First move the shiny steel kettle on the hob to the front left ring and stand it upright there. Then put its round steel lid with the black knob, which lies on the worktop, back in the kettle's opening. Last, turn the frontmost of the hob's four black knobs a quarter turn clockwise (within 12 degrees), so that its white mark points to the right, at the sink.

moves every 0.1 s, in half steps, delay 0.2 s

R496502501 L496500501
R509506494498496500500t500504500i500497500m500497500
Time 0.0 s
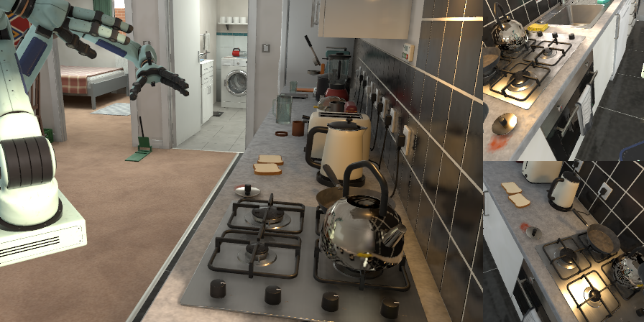C518 R418518535573545551566469432153t500408677i515590678m485590678e326515577 L430565647535535413406511466152t500592677i515409678m485409678e331510667

R532516485494492501500t500507500i500493500m500493500
R555528475492486501500t500510500i500490500m500490500 L498502500
R572536468490482502500t500510500i500489500m500489500e572430428
R581540465488480500500t500509500i500489500m500489500e584428418
R585540462486480500500t500508500i500489500m500489500e591432411
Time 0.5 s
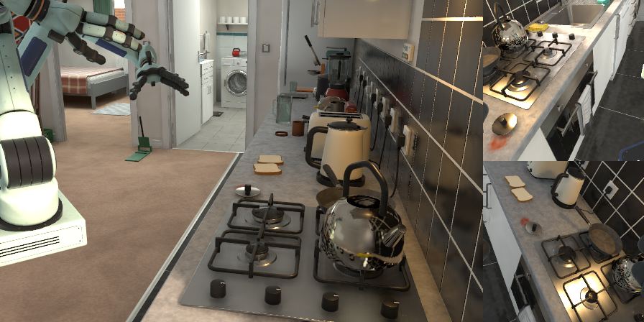C518 R427523531568548555572468439142t500417677i515581679m485581679e330509571 L430565647535535413406510466152t500592677i515409678m485409678e331510667

R585540462486480500500t500506499i500490499m500490499e594438406
R587542462486480500500t500506499i500490499m500490499e598448401
R589542462486480500500t500506500i500489500m500489500e599456399
R589542462486480500500t500507500i500489500m500489500e601466397
R587540462486480500500t500508500i500488500m500488500e601476395
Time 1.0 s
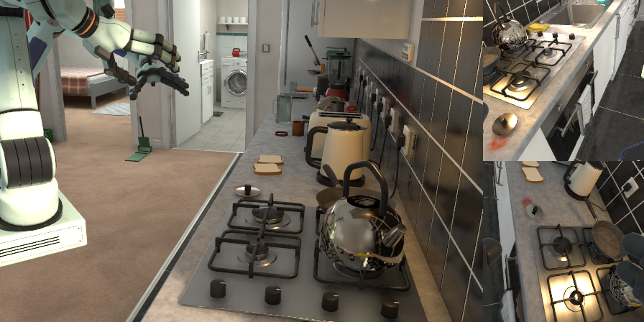C518 R450534520555556561583463459115t500428676i515565678m485565678e349494550 L430565647535535413406510466152t500592677i515409678m485409678e331510667

R587542464486480500500t500509500i500488500m500488500e598486391 L494502503
R589542464486482498500t500509500i500488500m500488500e595496394
R590540465483484497500t500509500i500488500m500488500
R591538473481486493500t500509500i500488500m500488500
R592536479478490489500t500509500i500495500m500495500 L496500501
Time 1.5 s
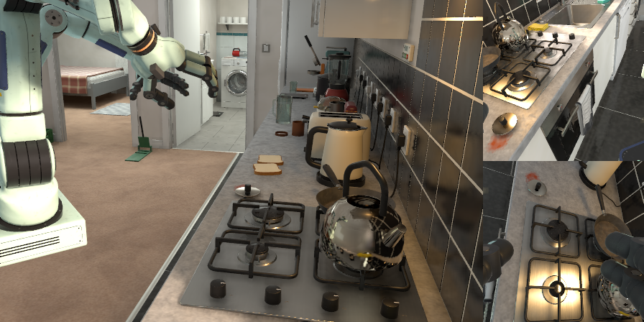C518 R472544511543564564590461480089t500439677i515550678m485550678e371489525 L430565647535535413406511466152t500592677i515409678m485409678e331510667

R594536483477492485500t500509500i500495500m500495500
R595534487475494482500t500510500
R595536489475494480500t500511500
R594534491475496480500t500504500i500496500m500496500
R594534491475496480500t500513498i500488498m500488498
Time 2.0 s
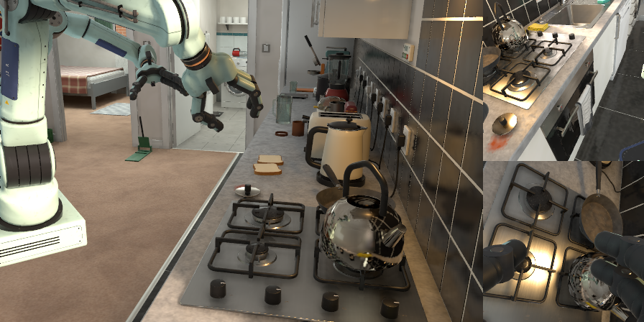C518 R501556504541573554587450501063t500454677i515539678m485539678e386493504 L430565647535535413406510466152t500592677i515409678m485409678e330510667

R596532491475496480500t500502500i500499500m500499500
R595530489475496482500i500503500m500503500
R597528489475496482500t500497501
R597524489477498483500
R595518489479500485500
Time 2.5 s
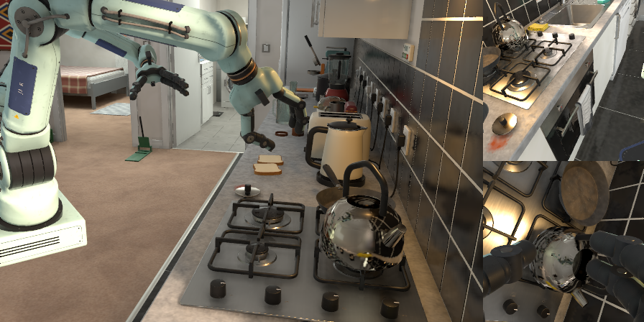C518 R527565501549577541578440518052t500461676i515536678m485536678e400502487 L430565647535535413406510466152t500592677i515409678m485409678e330510667

R591512490482500487500
R583508489484500488500
R575506488486502490500
R565504490488502490500
R553504492489502492500
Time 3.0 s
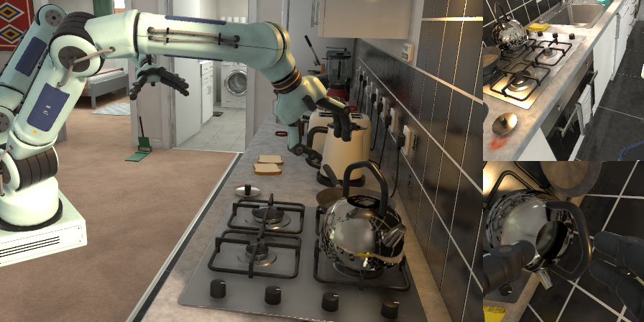C518 R553569497556578529571437530055t500460677i515538678m485538678e420516481 L430565647535535413406510466152t500592677i515409678m485409678e330510667

R545502491491502493500
R530500495493502495500
hold
hold
R494498499
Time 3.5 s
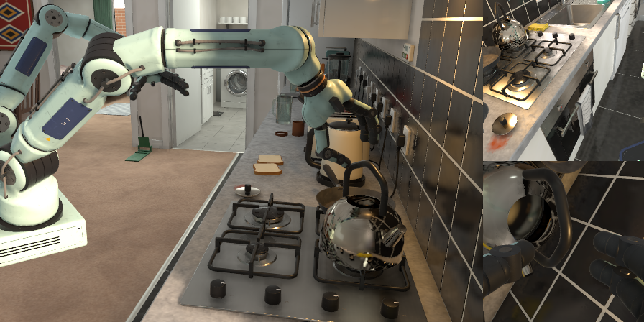C518 R566570495559577523569436535055t500460677i515538678m485538678e433525484 L430565647535535413406510466152t500592677i515409678m485409678e330510667

Rt500501500
R505514505500502498500t500504500i500497500m500497500
R520530511t500507500i500493500m500493500e538544496
R529540514500504500500t500510500i500490500m500490500
R528542512t500507500i500493500m500493500
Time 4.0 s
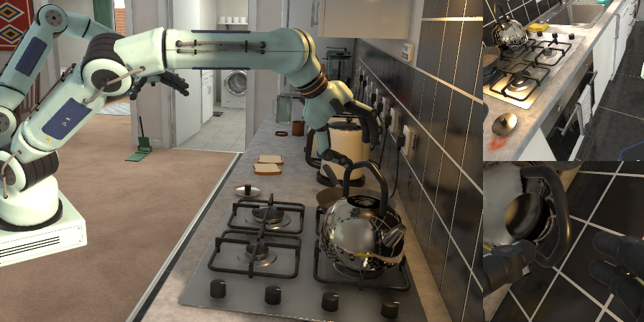C518 R566571495560577522569436534054t500461677i515538678m485538678e433525484 L430565647535535413406510466152t500592677i515409678m485409678e331510667

R522534511500504498500t500505500i500496500m500496500
R514524510t500505500i500496500m500496500
R507516507500502498500t500505500i500496500m500496500
Rt500505500i500496500m500496500
Rt500505500i500496500m500496500
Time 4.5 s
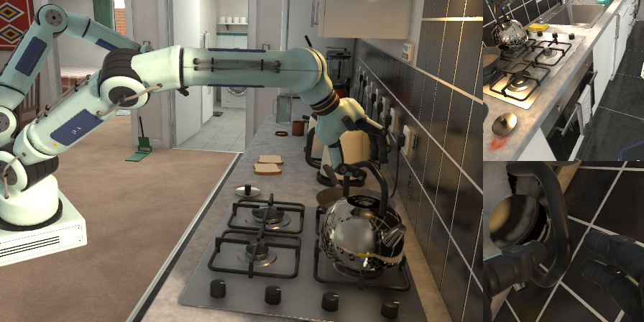C518 R574581498561577521570436532033t500473677i515528678m485528678e440532485 L429565647535535413406510466152t500592677i515409678m485409678e331510667

Rt500505500i500496500m500496500
Rt500505500i500496500m500496500
Rt500505500i500496500m500496500
Rt500505500i500496500m500496500
Rt500505500i500496500m500496500
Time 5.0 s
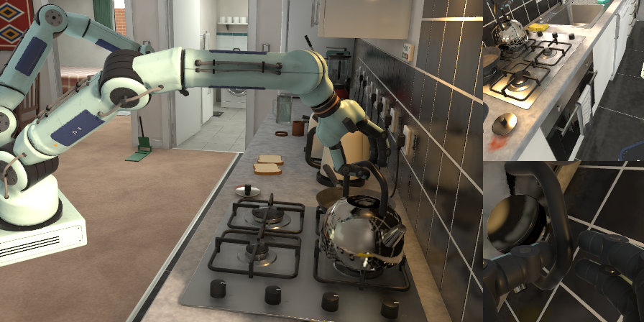C518 R575581498561576520570436532020t500480677i515522678m485522678e441533486 L430565647535535413406510466152t500592677i515409678m485409678e331510667

Rt500505500i500496500m500496500
Rt500500499i500496500m500496500
Rt500499499i500496500m500496500
Ri500496500m500496500
Ri500496500m500496500
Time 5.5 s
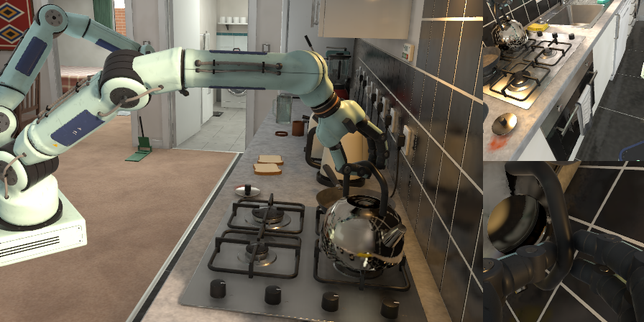C518 R575582498561576520570436532010t500484677i515517678m485517678e441533485 L430565647535535413406510466152t500592677i515409678m485409678e331510667

Ri500496500m500496500
Ri500495500m500501500
Rt500507497i500496498m500496498
Rt500518492i500488494m500488494
R490500502t500527486i500481490m500479490
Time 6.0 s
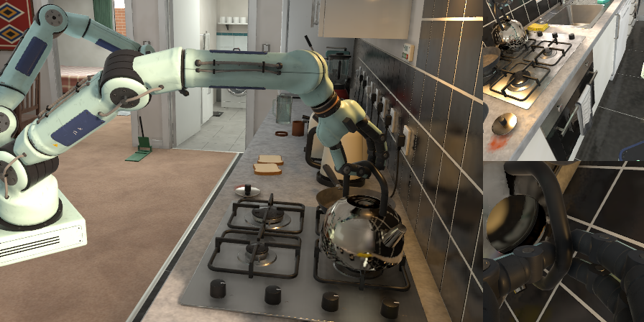C518 R575581498561576520570436532009t500482676i515512678m485514678e441533486 L430565647535535413406510466152t500592677i515409678m485409678e331510667

R488498502t500526486i500480490m500478490
Rt500523488
Rm500485493
Ri500488495m500488495
Rm500488494
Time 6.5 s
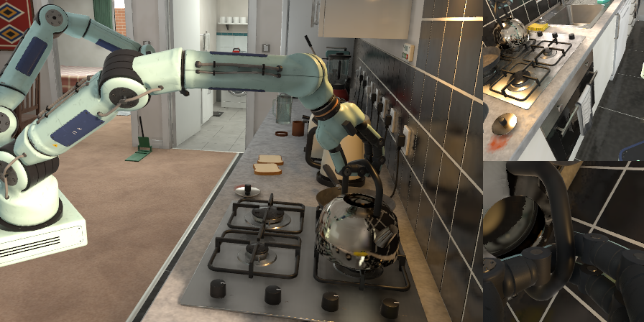C518 R575583498561576520570436532000t500492672i515503673m485503674e440533485 L430565646535536413406510466152t500592677i515409678m485409678e331510667

R492490503m500487494
R490486504t500520490i500488494m500486493
R488480504500502500500m500487493
R485474504i500487494
R477472506500506500500m500486493
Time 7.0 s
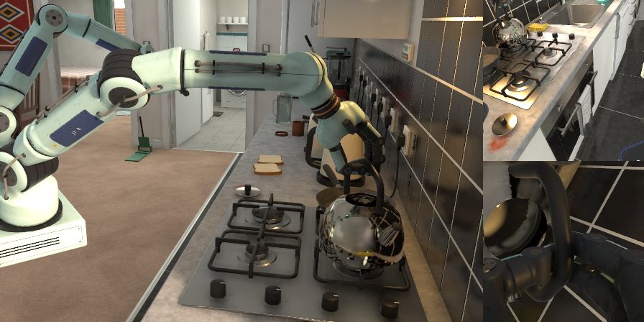C518 R575582498561576521569436532000t500492673i515502674m485502674e440532485 L430565646535536413406510466152t500592677i515409678m485409678e331510668

R468464505498508500500
R459462507498512500500t500521489
R449464512498516500500i500486493
R438472518500520502500
R429472523500522502500
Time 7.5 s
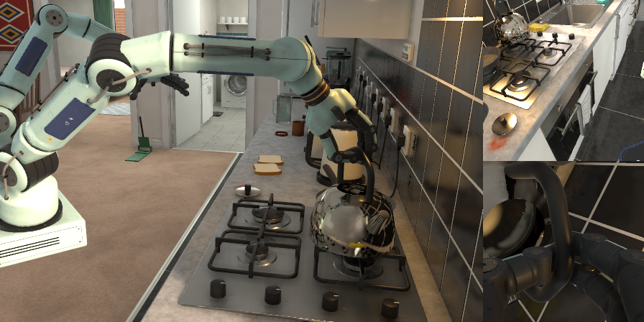C518 R569575499563576516572435526000t500492673i515502675m485502675e434525486 L430565647535535413406510466152t500592677i515409678m485409678e331510668

R420476531498526500500m500485493
R413480540498528500500m500485492
R413488548498530502500t500521489
R416492556500530502500
R419494565500530502500t500522488
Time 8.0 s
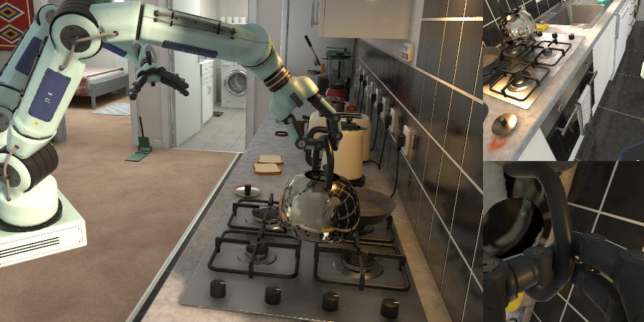C518 R550570506565576501575435509000t500493674i515502675m485502675e416508493 L429565647535535413406510466152t500592677i515409678m485409678e331510668

R422496571500530502500i500485492m500485492
R431496578498532502500
R440496582498532502500 L495500497
R450496593498530502500
R459498598500530502500e554522536
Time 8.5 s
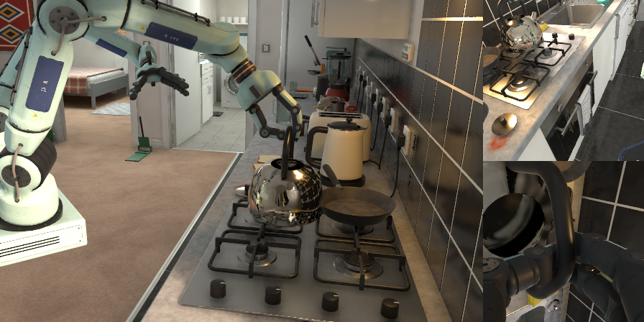C518 R532570525563576483575435488000t500493674i515502675m485502675e406500499 L430565646535535413406510466152t500592677i515409678m485409678e331510667

R467500596500532502500
R474504591500532502500
R480506588500530502500
R482508580498528502500
R486508567498524500500t500523487
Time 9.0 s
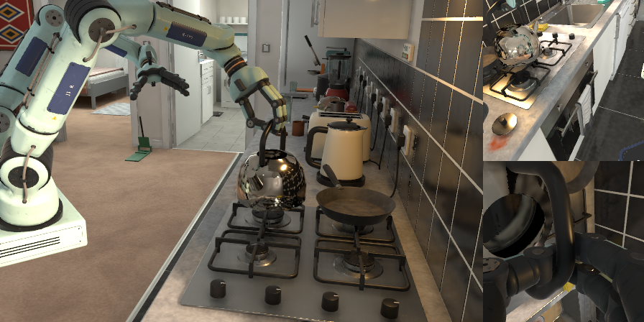C518 R524571546556576468570435469000t500493674i515502675m485502675e417504510 L430565646535536413406510466152t500592677i515409678m485409678e331510667

R490508554500520500500
R492506540500516500500
R491504532500512500500
R492502524500508500500
R492500513500506500500
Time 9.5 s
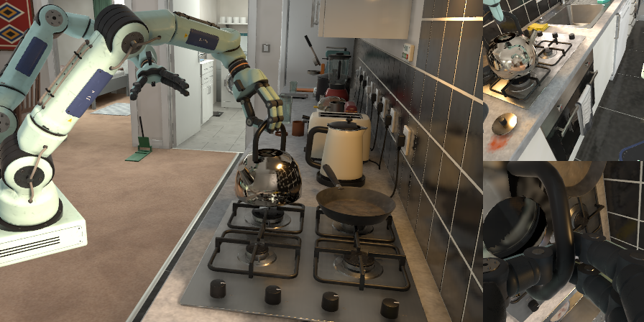C518 R522574562548576457562436456000t500493674i515502675m485502675e428511527 L430565647535536413406510466152t500592677i515409678m485409678e331510667

R493498505
R494496503
hold
hold
hold
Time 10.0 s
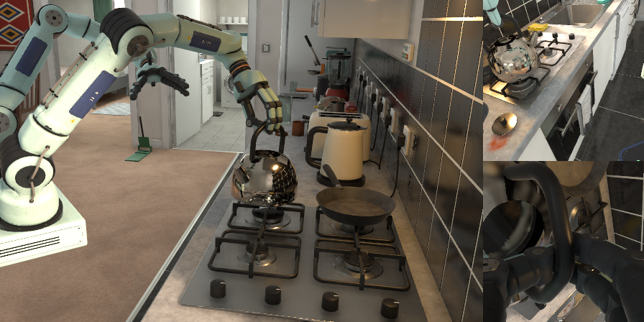C518 R522576565546576455560436453000t500493674i515502675m485502675e430513531 L430565647535535413406510466152t500592677i515409678m485409678e331510667

hold
R492496501
R494500501
R496508501
R498514500
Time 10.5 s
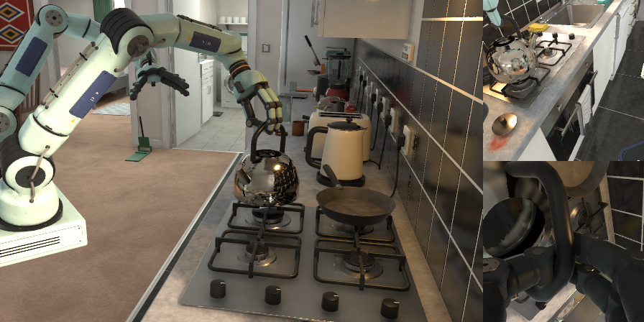C518 R522576565546576455560436453000t500493674i515502675m485502675e430513531 L430565647535535413406510466152t500592677i515409678m485409678e331510667

R500520500
R500522500
R498520500
R498520498t500516492i500491496m500491495
R498512498t500505498i500499499m500498499
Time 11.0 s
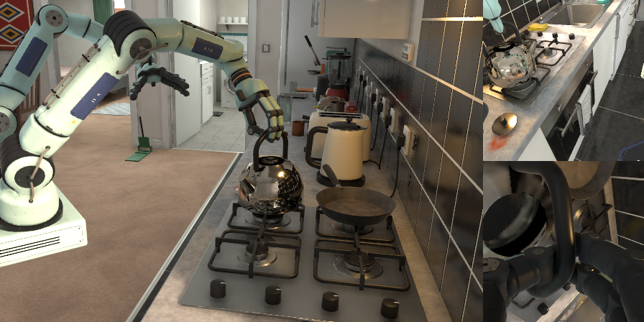C518 R523582565546576455560436453000t500493674i515502675m485502675e432514531 L430565647535535413406510466152t500592677i515409678m485409678e331510667

R496504501t500497501i500504501m500505501
Rt500492502i500509502m500509502
Rt500488502i500513502m500513502
R496502501t500485502i500515502m500514502
Rt500486501i500515501m500514501
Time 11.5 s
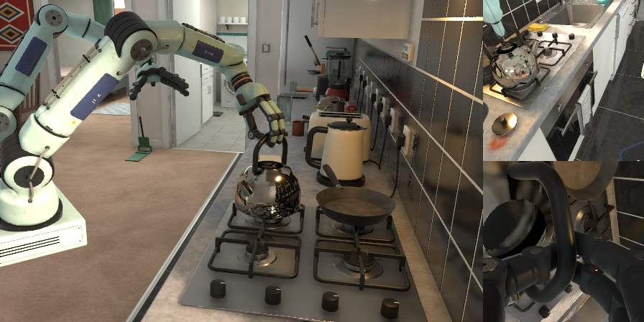C518 R524585565546576455560436453000t500489675i515507676m485508677e433515531 L430565647535535413406510466152t500592677i515409678m485409678e331510667

R496502501t500490500m500511500
Rt500495500i500507500m500507500
hold
hold
hold
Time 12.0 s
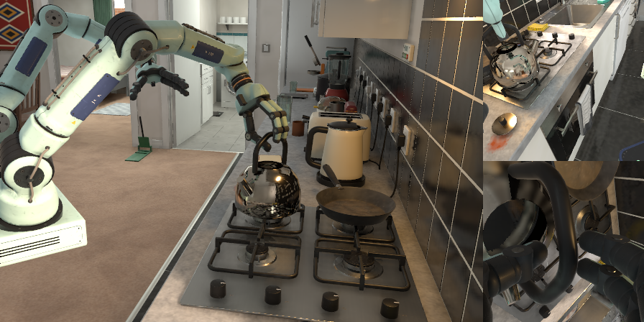C518 R523585565546577455560436453029t500473676i515524678m485524678e433515531 L430565647535535413406510466152t500592677i515409678m485409678e331510667

R498500502
hold
hold
hold
R489488506t500497500i500504500m500504500 L512510496500500498500t500496500i500504500m500504500
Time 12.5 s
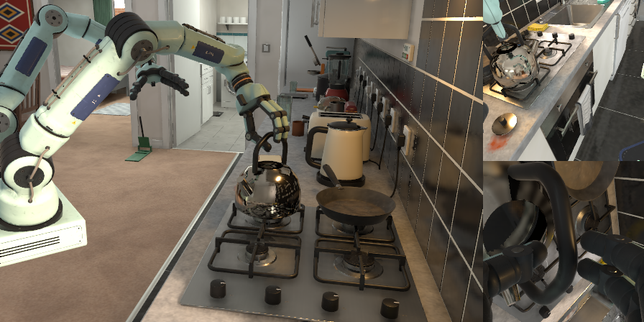C518 R524585565546577455560436453030t500473677i515525678m485525678e433515531 L430565647535535413406510466152t500592677i515409678m485409678e331510667

R482474513t500493500i500508500m500508500 L527520492t500493500i500507500m500507500
R475464520t500491500i500510500m500510500 L539528488500500498500t500490500i500510500m500510500
R468464517500502500500e495494493 L543532487499498496500t500490500i500510500m500510500
R458476490504506501500 L546536485499498496500t500490500i500510500m500510500
R449492458511512504500 L552536482497498496500t500492500i500511500m500511500
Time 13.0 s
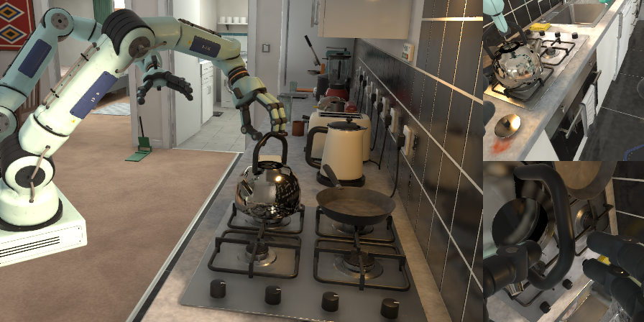C518 R520579568546577455560436453045t500466677i515533678m485533678e431513532 L436569644535535413406511467143t500583677i515418678m485418678e335512668

R442508430515514508500 L555538479497498496500t500494500i500511500m500511500
R440516418516516510500 L556540481499498496500t500495500i500511500m500511500
R440520416515516508500 L556540483499496496500t500494500i500511500m500511500
R440522416515518508500 L556542483499492494500t500493500i500511500m500511500
R440522414518518509500 L552544482499488496500t500492500i500511500m500511500
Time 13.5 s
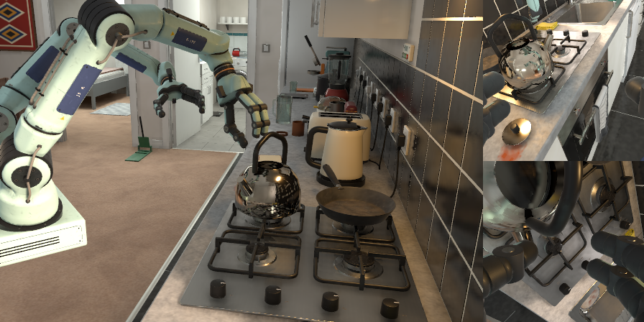C518 R508579555539582459558443441050t500463677i515536678m485535678e422506519 L450578640537533413407513466118t500573677i515433678m485433678e348520669

R442522414518516509500 L548544484499484496500t500492500i500511500m500511500
R442522414518516509500 L543546487499478496500t500491500i500512500m500512500
R444522416516516510500 L541548487500472498500t500491500i500512500m500512500
R454526414516518510500 L539548488500472498500t500491500i500512500m500512500e522498474
R467534410515520508500 L540548486502472498500t500491500i500512500m500512500
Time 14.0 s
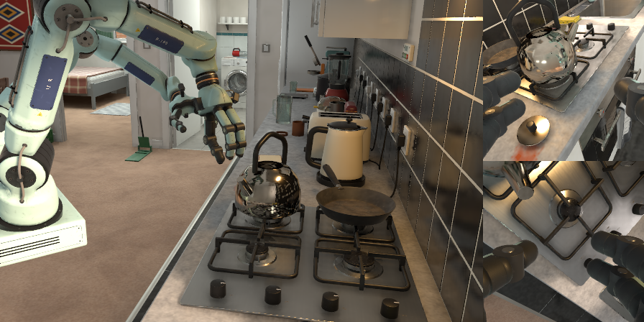C518 R491586531526591468550459424050t500463677i515536678m485535678e404499503 L466591635549530418413516454087t500560677i515451678m485451678e357526668

R487544407515520508500 L540550486502472498500t500491500i500511500m500511500
R502548409515520508500 L538548486500472498500t500490500i500505500m500505500
R508550410513522506500 L539548490500472498500t500490500i500505500m500505500
R510550409513522506500 L539546488500472498500t500489500
R510550409513520506500 L538546486500472498500t500489500
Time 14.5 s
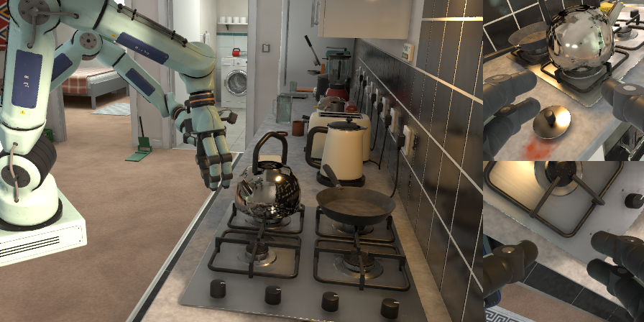C518 R486596509516596477539472412050t500463677i515536678m485535678e394496497 L477603631566529430425517436061t500548677i515465678m485465678e361528665

R510550409513520506500 L537544488500474498500t500493498i500506498m500506498
R508550412513520506500 L533542489500476498500t500498500i500500499m500500499
R509548414513520504500 L529540489500478498500t500498500i500499500m500499500
R506544420511518504500 L525540490502480498500
R505542430511516504500 L519538493502484498500
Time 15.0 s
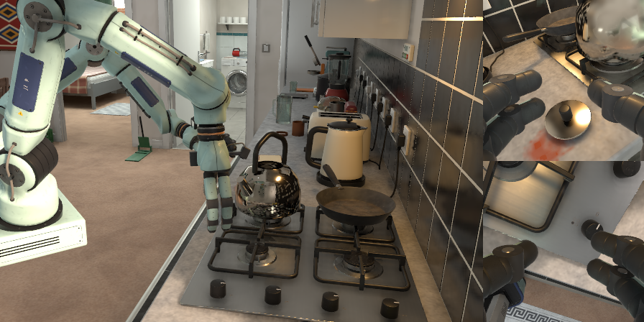C518 R489611482506599488520487403050t500463677i515536678m485535678e401500493 L489615627581527448443517420044t500536676i515470677m485470677e368533663

R505542444511514502500 L515538494500486498500
R502544459509514503500e548538470 L512536496500488498500
R499544482507512503500 L508534499500492498500
R497540496506508501500 L505532503500494498500
R499524504504504499500 L501520504
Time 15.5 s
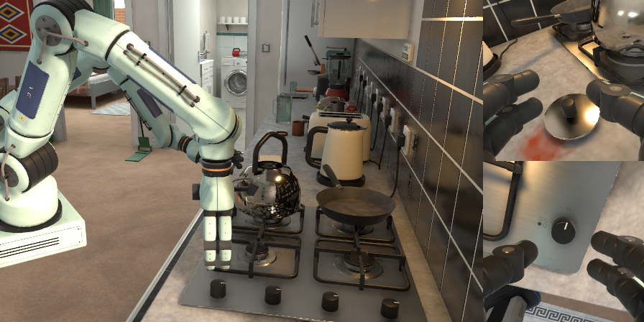C518 R490622467501600497507497400050t500463677i515536678m485535678e411506488 L494624625587526458453519414044t500534677i515467678m485467678e375538659

L498508500500498500500
R496500501
hold
hold
hold
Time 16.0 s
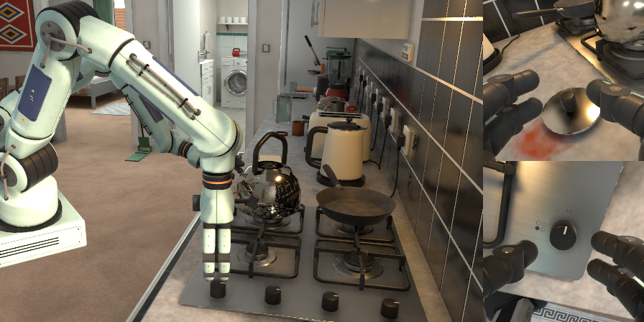C518 R490627466500600500503500400050t500463677i515536678m485535678e414509486 L495629625588526461456519412044t500534677i515467678m485467678e377541658

R498500502
R499500504 L497500505
hold
hold
L498502500
